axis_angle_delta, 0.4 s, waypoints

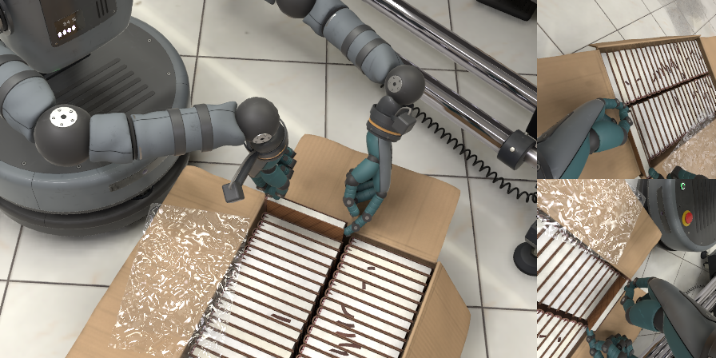R 493 122 310, 53 48 -70, -76 -10 -64, 0, tips 33 78 94, 28 104 123, 6 41 64, -10 37 58, -22 37 54. L 528 165 275, -36 -80 -48, -72 -9 69, 0, tips 33 -78 95, 28 -105 123, 5 -40 64, -10 -38 59, -22 -37 55. Camera 975 -422 1391, -40 40 -82, 67 74 3

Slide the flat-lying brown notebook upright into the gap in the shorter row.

right position: 1.2 0.5 -2.9; rotation: 0.60 -0.77 -0.22 0.2; thumb: 0.0 0.0 0.0; index: 0.0 0.6 -0.2; middle: 0.0 0.0 0.0; ring: 0.0 0.0 0.0; little: 0.0 0.0 0.0
left position: 0.4 0.0 -0.1; rotation: -0.19 0.73 -0.65 1.5; thumb: 0.0 -0.1 0.0; index: -0.4 1.3 0.3; middle: 0.0 0.0 0.1; ring: 0.0 0.0 0.0; little: 0.0 0.0 0.0
